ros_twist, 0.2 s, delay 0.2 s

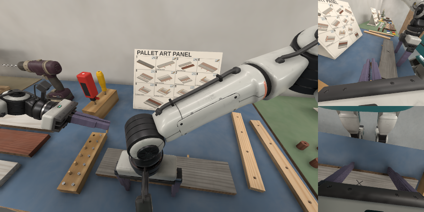R 289 26 14, 0 0 -100, 11 99 0, 128. L 467 194 100, 6 -89 -45, -95 -19 26, 6. Base. Head 0 40. Camera 155 0 453, 77 0 -64, 0 -100 0

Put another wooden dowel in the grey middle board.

right_twist: {linear: {x: 0.000, y: 0.000, z: 0.000}, angular: {x: 0.00, y: 0.00, z: 0.00}}
right_gripper: {position: 0.128}
left_twist: {linear: {x: 0.015, y: -0.095, z: 0.013}, angular: {x: 0.47, y: 0.38, z: 0.38}}
left_gripper: {position: 0.000}
cmd_vel: {linear: {x: 0.000, y: 0.000}, angular: {z: 0.00}}
head: {pan: 0.00, tilt: 0.00}
